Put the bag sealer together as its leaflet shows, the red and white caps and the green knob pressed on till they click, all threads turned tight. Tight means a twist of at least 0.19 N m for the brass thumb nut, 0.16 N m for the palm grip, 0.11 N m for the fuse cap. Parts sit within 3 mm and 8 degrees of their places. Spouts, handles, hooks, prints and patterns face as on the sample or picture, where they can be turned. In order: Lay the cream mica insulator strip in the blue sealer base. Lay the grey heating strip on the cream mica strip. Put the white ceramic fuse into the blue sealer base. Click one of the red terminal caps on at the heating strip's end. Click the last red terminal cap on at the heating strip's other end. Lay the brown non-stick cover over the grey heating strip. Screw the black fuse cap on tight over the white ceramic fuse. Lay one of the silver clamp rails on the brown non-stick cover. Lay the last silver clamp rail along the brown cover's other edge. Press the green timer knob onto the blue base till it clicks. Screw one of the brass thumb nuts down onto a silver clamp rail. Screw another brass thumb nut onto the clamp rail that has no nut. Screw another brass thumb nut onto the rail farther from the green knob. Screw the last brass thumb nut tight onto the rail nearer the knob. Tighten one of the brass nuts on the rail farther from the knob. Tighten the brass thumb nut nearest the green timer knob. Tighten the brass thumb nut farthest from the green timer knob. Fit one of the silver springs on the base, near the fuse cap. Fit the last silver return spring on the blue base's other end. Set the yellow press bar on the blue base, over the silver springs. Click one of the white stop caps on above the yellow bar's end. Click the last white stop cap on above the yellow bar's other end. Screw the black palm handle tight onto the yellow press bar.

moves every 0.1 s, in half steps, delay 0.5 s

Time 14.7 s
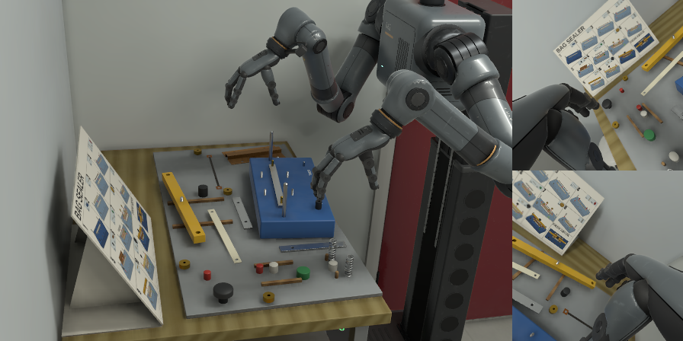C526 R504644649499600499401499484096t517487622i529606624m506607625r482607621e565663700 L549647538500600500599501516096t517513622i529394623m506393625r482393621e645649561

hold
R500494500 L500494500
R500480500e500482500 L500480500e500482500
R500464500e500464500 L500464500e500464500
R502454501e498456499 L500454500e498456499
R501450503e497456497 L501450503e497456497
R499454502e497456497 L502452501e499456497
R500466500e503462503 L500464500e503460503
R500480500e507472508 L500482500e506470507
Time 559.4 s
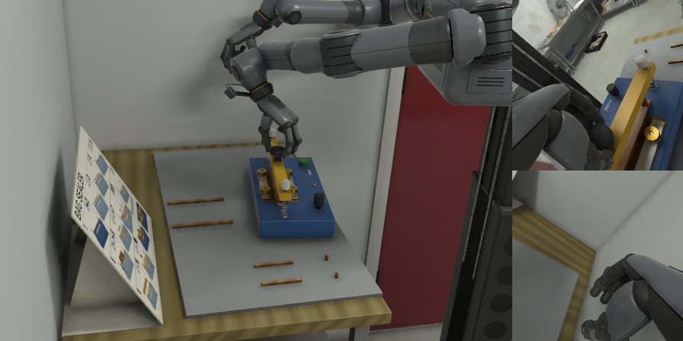C526 R494640710499600500400499498034t516522624i526572625m506572625r487540567e605603736 L520669630500600501413500550034t516478623i526428624m506428624r486457556e548592579

L500500500500396500500t500502500i500498500m500498500
L499500497500394500500t500502500i500497500m500497500e492502402
L501500498502392501500t500503500i500497500m500497500
L501500498503392499500e507498387
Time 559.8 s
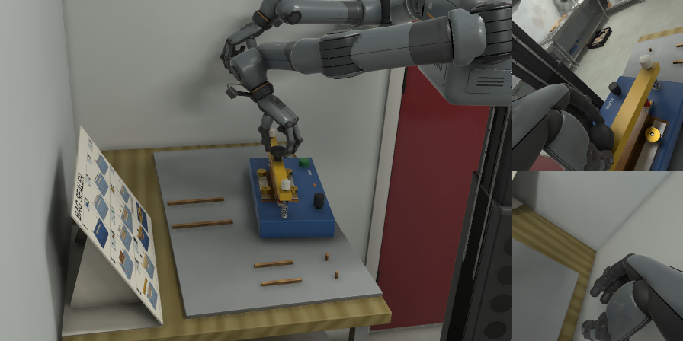C526 R494640710499600500400499498034t516522624i526572625m506572625r487540567e605603736 L520669630498600501406498533036t516479623i526427625m506427625r486457556e547592576

L501498498503392499500r500501501
L503500499502396501500t501501500r500501505e514474407
L504500500502410501500r500502506
L502500501502426501500r500502506e508456453
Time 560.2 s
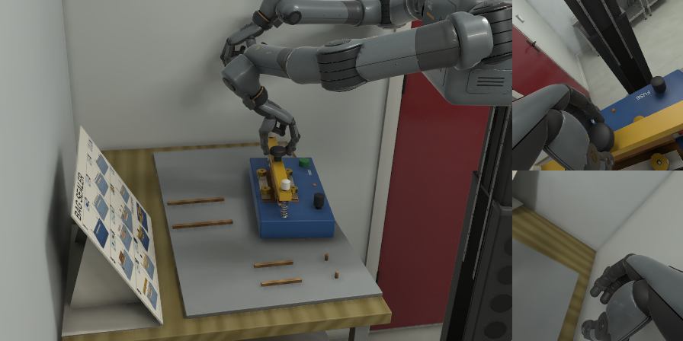C526 R494641710499600500400499498034t516522624i526572625m506572625r487540567e605603736 L519669630498600499406498465040t516481623i526425625m506424625r486457556e545593562

L500500500502434501500r500501505
L500500500502438501500r500501504e509480471
L504502500502438501500e522534462
L506502501502436501500r500500502
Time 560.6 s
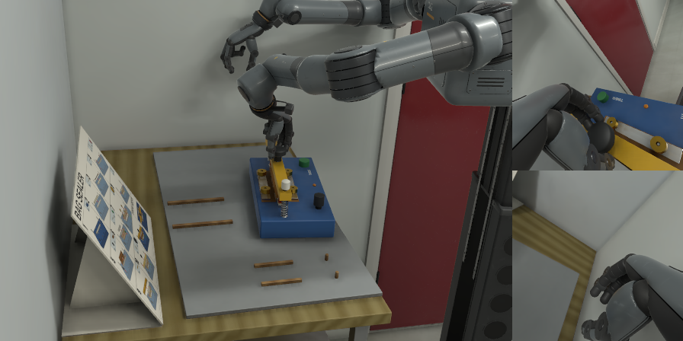C526 R494641710499600500400499498034t516522624i526572625m506572625r487540567e605603736 L519669630499600498460498409043t516483623i526423625m506423625r487458559e547590539

L504500500500426500500
L500500500500412500500
L497500501501400503500
L497500503501394503500
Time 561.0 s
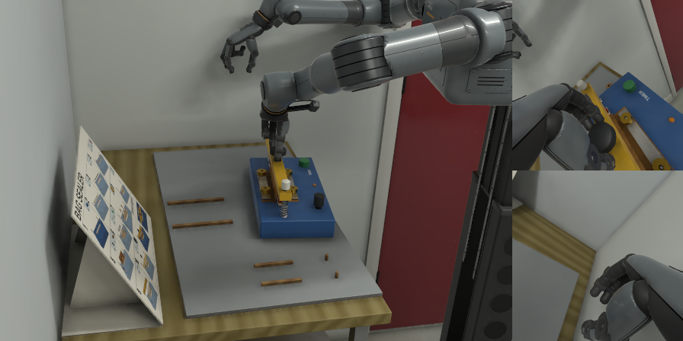C526 R494641710499600500400499498034t516522624i526572625m506572625r487540567e605603736 L519668630499600499508499400044t517483623i526423625m506423625r487460565e549583531

L498500504501392503500
L499502502499390502500e511568577
L500502500498390499500e501548590
L500500500498392499500e501540599
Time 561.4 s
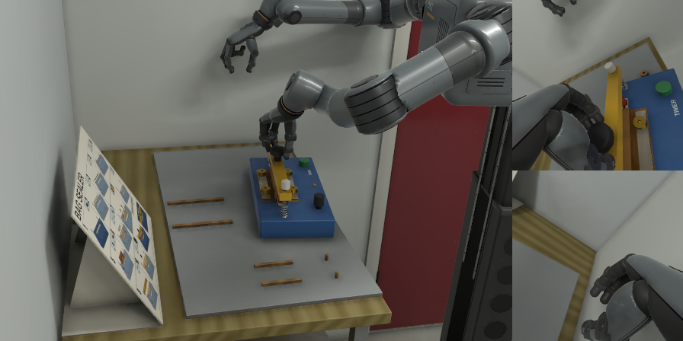C526 R494640710499600500400499498034t516522624i526572625m506572625r487540567e605603736 L520669630500600499563499423044t517483623i526423625m506423625r487459567e556599525

L500500500497412501500
L502500501497442501500
L503500499498470499500
L503500497498490499500
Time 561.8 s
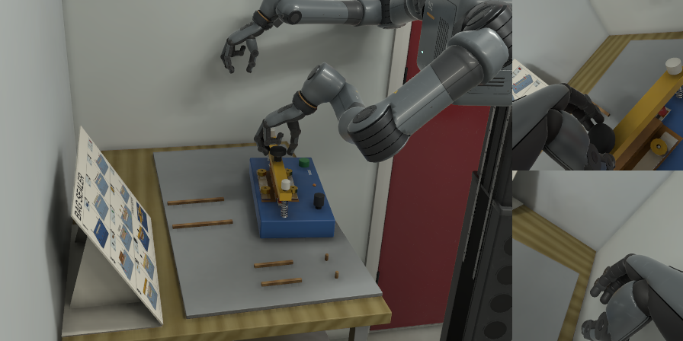C526 R494640710499600500400499498034t516522624i526572625m506572625r487540567e605603736 L520669630500600501600499504044t517483623i526423625m506423625r487459567e561620541

L502502496
hold
Lm500501500
Lt500495500i500505500m500505500
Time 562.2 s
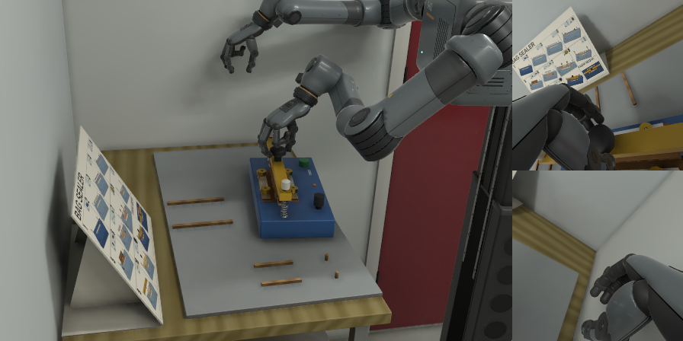C526 R494641710499600500400499498034t516522624i526572625m506572625r487540567e605603736 L520668631500600501587500549044t517483623i526423625m506423625r487459567e563625554

L500500500500502500500
L500500500500504500500i500505500m500505500
L500500500500506500500t500499500i500501500m500501500
L501500498500532500500t501492499i500503500m500504499r500500498e491482467
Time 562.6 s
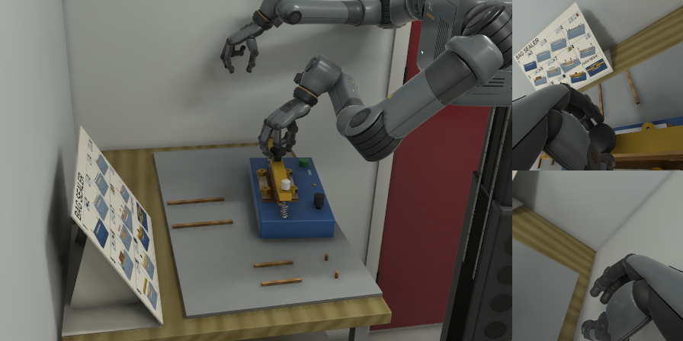C526 R494640710499600500400499498034t516522624i526572625m506572625r487540567e605603736 L520669630500600500587500550044t517483623i526423625m506423625r487459567e563625554

L501500498498574499500t501485497i500507498m500506497r500500497
L501500498499600497500t501482496i499508498m500508497
L501500498501606498500t501482496i499510498m500509497r500500497e488446405
L499500497503608499500t501483496r500500497
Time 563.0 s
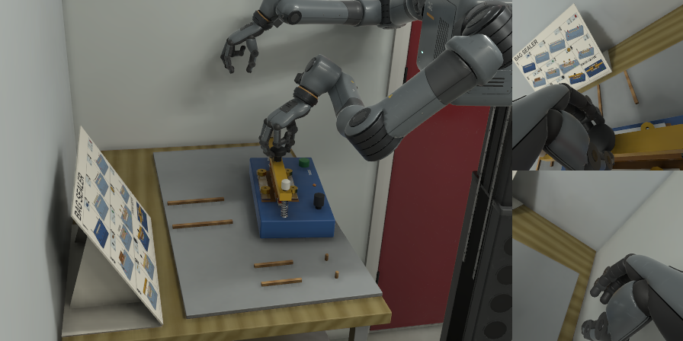C526 R494640710499600500400499498034t516522624i526572625m506572625r487540567e605603736 L520669630500600500588500548036t517480623i526427625m506428625r487459567e563625554

L501500498501610498500e489428427
L501500498501608498500i499509498m500508498r500500497
L501502498501608498500t500485497e470404473
L498500499501596498500t500486497i499508498m500507498r500500497
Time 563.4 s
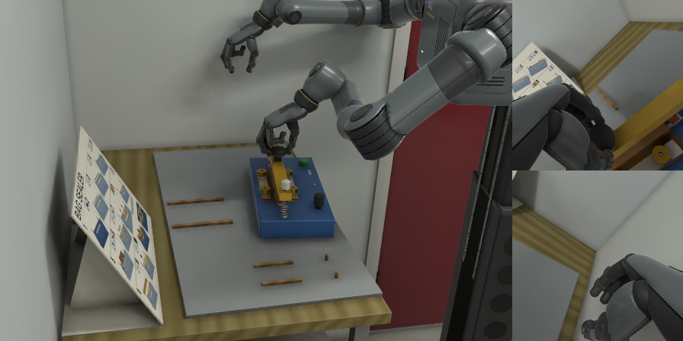C526 R494640710499600500400499498034t516522624i526572625m506572625r487540567e605603736 L520669630500600499599499483033t517478623i526428624m506429624r487459564e560616536

L498500499501576498500i499507499r500499497
L498500499501562498500t501487498m500506499
L496500498500558500500t501488498i500506499
L496500498500560500500t501489498r500499499e483480532
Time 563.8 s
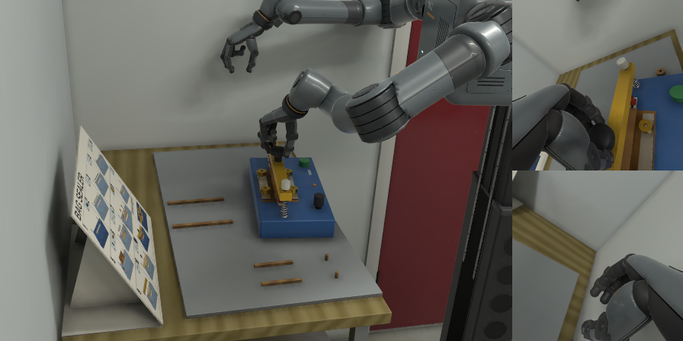C526 R494640710499600500400499498034t516522624i526572625m506572625r487540567e605603736 L520669630500600498563499422033t517478623i526428624m506429624r487459560e557604526

L500500500500562500500t500490498m500505499e498540519
L500500500499562497500t500491498i500505499r500499499e505568518
L498502499499572497500m500504499
L498502499498590499500t500492499
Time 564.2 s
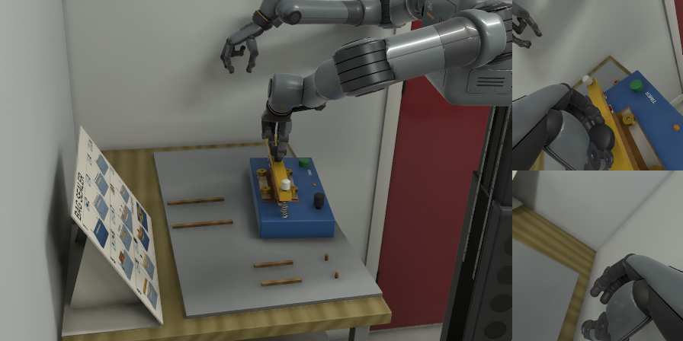C526 R494640710499600500400499498034t516522624i526572625m506572625r487540567e605603736 L520669630499600499511499401034t517478623i526428625m506428624r487458557e550584529

L500500500498604499500
L499500502498608499500t500490498i500506499m500505498e486510608
L497500501498608499500
L500500500498608499500m500505499e498488616
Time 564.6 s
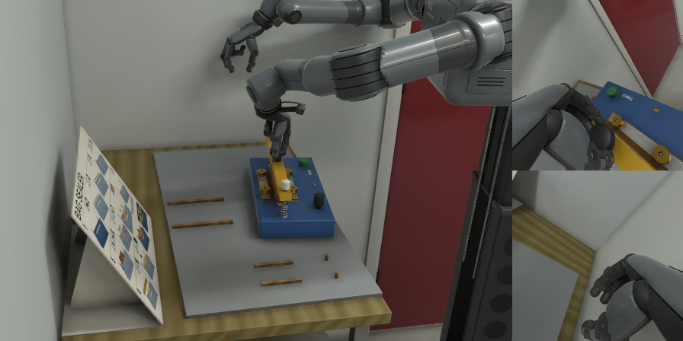C526 R494640710499600500400499498034t516522624i526572625m506572625r487540567e605603736 L520669630499600500457499410034t517478623i526428625m506429625r486457556e548591537

L500500500500608500500
L500500500499608502500t500488498i500507499m500506499e509488592
L500500500497588501500
L498500499497550501500
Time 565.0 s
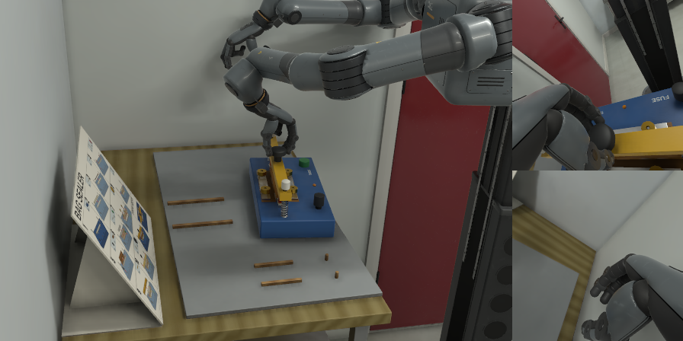C526 R494640710499600500400499498034t516522624i526572625m506572625r487540567e605603736 L520669630499600501405499467034t517478623i526428624m506428624r486457556e546594559

L498500499497522501500t499489498i500506499
Lt499491498m500505498
L500500500499502502500t499492498i500505499
Lt500493499m500504499
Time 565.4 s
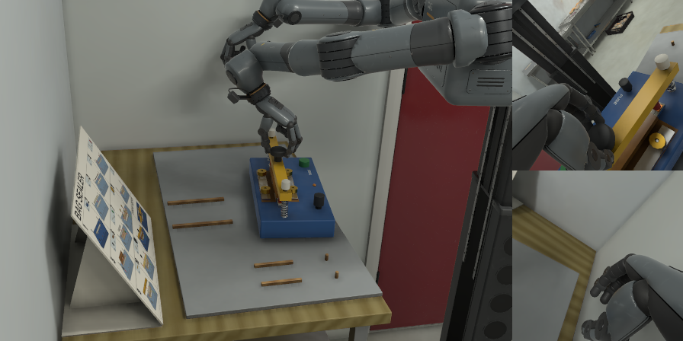C526 R494641710499600500400499498034t516522624i526572625m506572625r487540567e605603736 L520669630500600502406499535034t517478623i526428625m506429625r486457556e547592574

Lt501492499
Lt500496500i500502500m500502500
L500500500500498500500t500499500i500499500m500501500
L500500500500496500500t500501500m500499500
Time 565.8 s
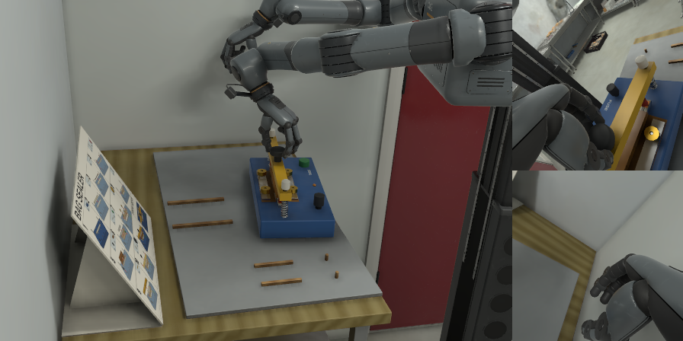C526 R494640710499600500400499498034t516522624i526572625m506572625r487540567e605603736 L520669630500600501413499550034t516479623i526428625m506428625r486457556e548591579

L500500500500494500500t500502500i500498500m500498500
L500500500500470500500t500502500i500498500m500498500
L500500500502430501500t500503500i500497500m500497500e489500456
L499500497502402501500i500497500
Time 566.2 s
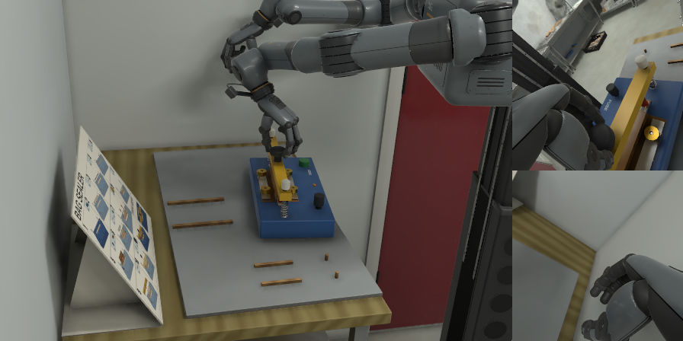C526 R494640710499600500400499498034t516522624i526572625m506572625r487540567e605603736 L520669630499600501413499550035t516479624i526428625m506428625r486457556e548591579

L500500496500394500500m500497500r500500501
L500500496500392500500r500501504e494502396
L501500498502392501500r500501505
L503500499503392499500t501501500r500501505e508490390
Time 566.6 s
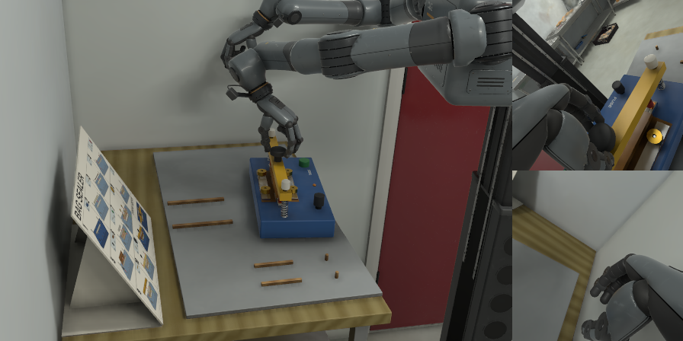C526 R494640710499600500400499498034t516522624i526572625m506572625r487540567e605603736 L520669631499600501406499533039t516481624i526425625m506426625r486457556e548592577

L503500499503392499500r500501505
L503500499502402501500r500501505
L504500500502422501500r500501504e509456447
L502500501502434501500e502444470
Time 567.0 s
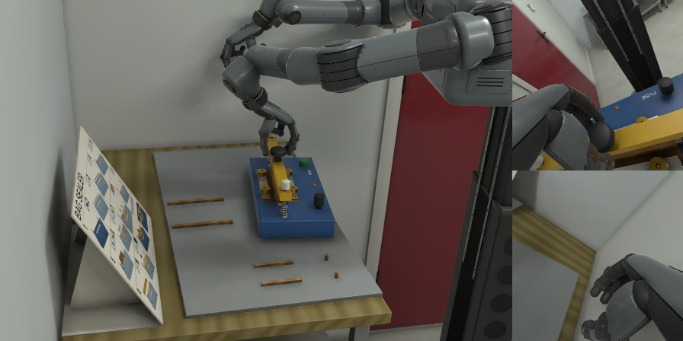C526 R494640710499600500400499498034t516522624i526572625m506572625r487540567e605603736 L519669630498600499416498446044t516483624i526423625m506423625r487458559e545592553

L500500500502436501500
L502500501502440501500r500500501e506482476
L505500502503444499500
L506500501501438498500
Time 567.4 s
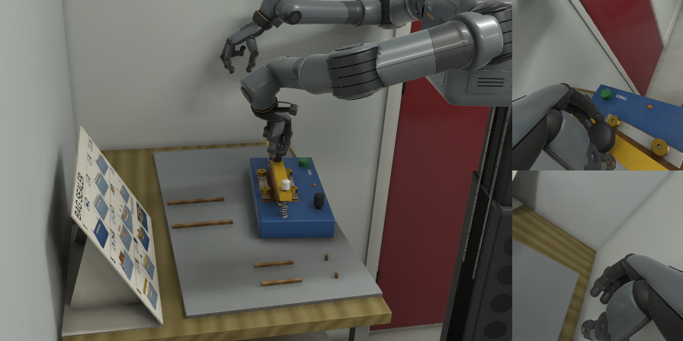C526 R494640710499600500400499498034t516522624i526572625m506572625r487540567e605603736 L519669630498600499466498406045t517484624i526423625m506423625r487459565e547589538

L503500499500426500500
L500500500501414503500
L499498502501404503500
L497500501501396503500
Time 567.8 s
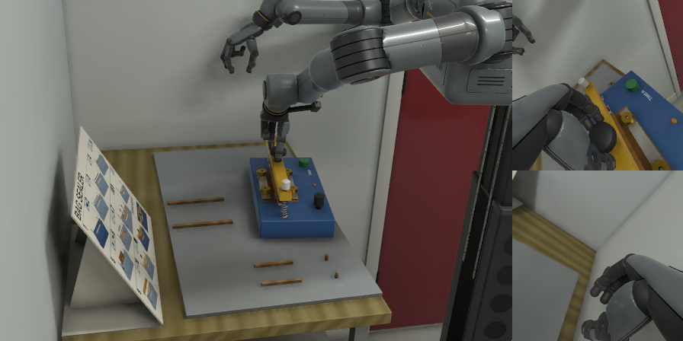C526 R494641710499600500400499498034t516522624i526572625m506572625r487540567e605603736 L519669630499600499512499401045t517484624i526423625m506422625r487460566e548580532

L499500502499392502500e515578555
L499500502499390502500
L499500502499392502500e505558590
L500502500498396499500
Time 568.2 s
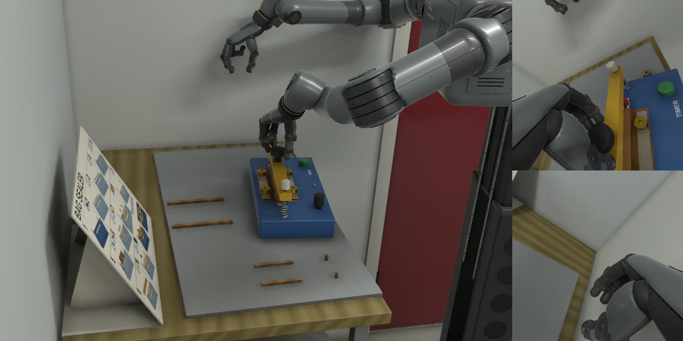C526 R494640710499600500400499498034t516522624i526572625m506572625r487540567e605603736 L520669630500600499565499424045t517484624i526423625m506422625r487460567e555597526

L500500500498416499500
L502500501498442499500
L502500501497470501500
L503502499
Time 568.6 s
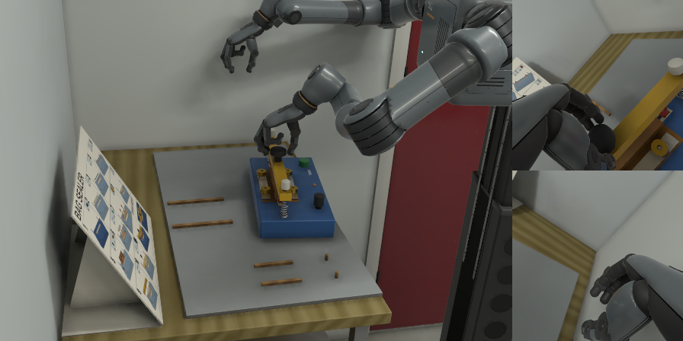C526 R494640710499600500400499498034t516522624i526572625m506572625r487540567e605603736 L520669630500600501600500506045t517484624i526423625m506422625r487460567e559617541

hold
hold
Lt500497500i500503500m500504500
L500500500499504497500t500495500i500505500m500506500
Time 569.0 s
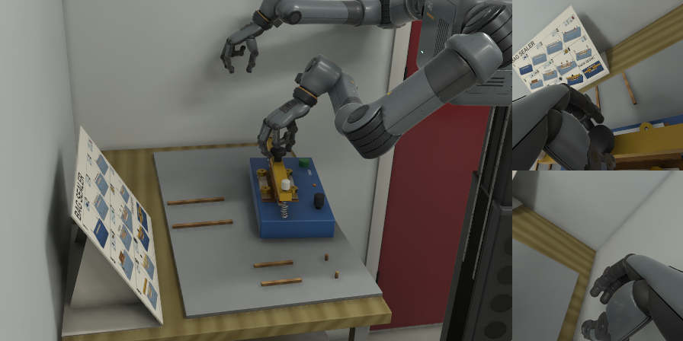C526 R494641710499600500400499498034t516522624i526572625m506572625r487540567e605603736 L520669631500600501587499549045t517484624i526423625m506422625r487460567e562623552

hold
L501500498500512500500t500499500i500501500m500501500e493490486
L501500498502550501500t500495500i500502500m500503499r500500499
L501500498501588498500t501488498i500505499m500506498r500500497
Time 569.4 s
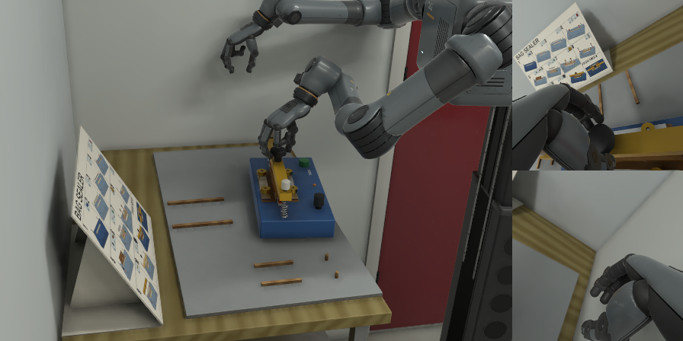C526 R494640710499600500400499498034t516522624i526572625m506572625r487540567e605603736 L520669630500600500587500550044t517484624i526423625m506423625r487460567e562624554

L501498498500604500500t501482496i499509498m500509497e486446406
L501500498500608500500r500500497
L499500497501608498500i499508498m500510497r500500497e493434420
L499498497501608498500t500486497i499508499m500509498r500500497
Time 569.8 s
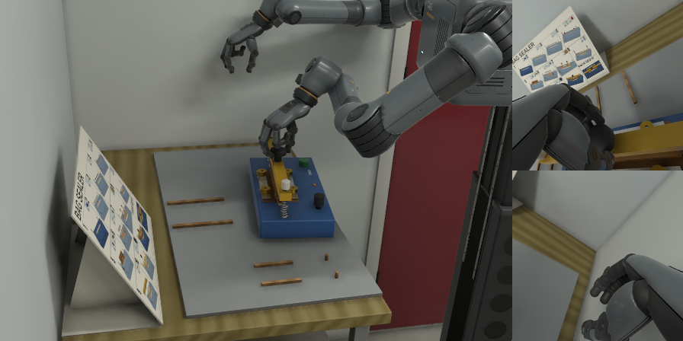C526 R494640710499600500400499498034t516522624i526572625m506572625r487540567e605603736 L520669631500600500591500541037t517481624i526427625m506427625r487460567e561623553

L501500498501610498500t500487497i499507499r500500497e481414459
L501500498503606499500m500508498r500500497
L499500497503584499500t500489498i500506499m500507498
L496500498501564498500t500490498i500505499m500506498r500499497e465408528
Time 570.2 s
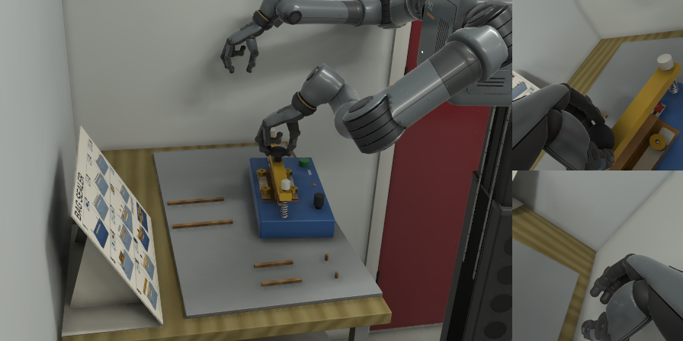C526 R494640710499600500400499498034t516522624i526572625m506572625r487540567e605603736 L520669630500600499594499465033t518478623i526428624m506428624r487460563e558613535

L498500499501556498500t499491498
L496500498500554500500t499492499i500504500m500505499
L496498498500554500500r500499499e488486527
L498498499498556499500t499490498i500504499e499544513
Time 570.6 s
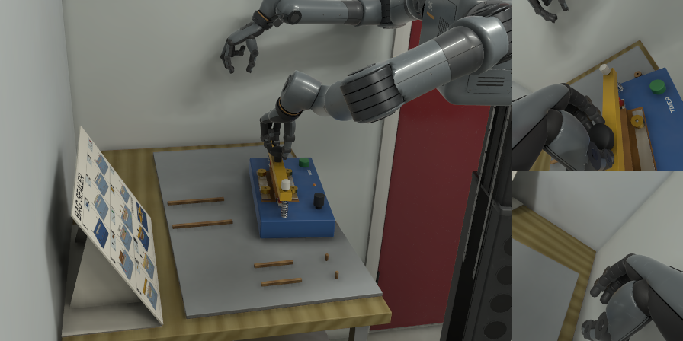C526 R494640710499600500400499498034t516522624i526572625m506572625r487540567e605603736 L520669630499600499535499406034t517478623i526428625m506428625r487460559e552590527

L498500499498560499500t499491498r500499499e506574511
L496500498500568500500t499494499i500502499m500504499r500499500
L498500499501586498500r500500501
L497500501498602499500t499493499i500504500m500505499
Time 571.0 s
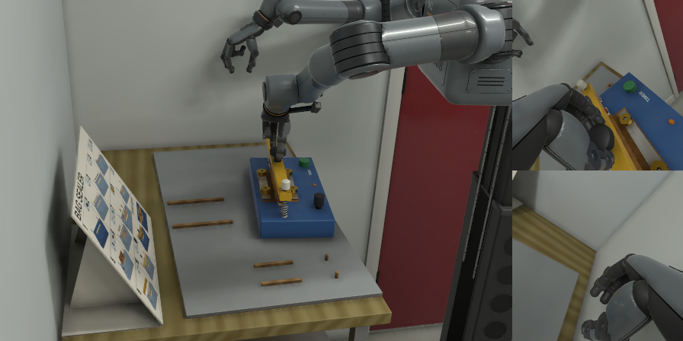C526 R494641710499600500400499498034t516522624i526572625m506572625r487540567e605603736 L520669630499600500495499400034t517479624i526428625m506428625r487458557e547578534

L499500502498608499500t500490498i500506499m500507498e485514605
L497500501500608500500
L497500501500608500500r500499499e498498616
L499498502498608499500t499491498i500505499e506486613
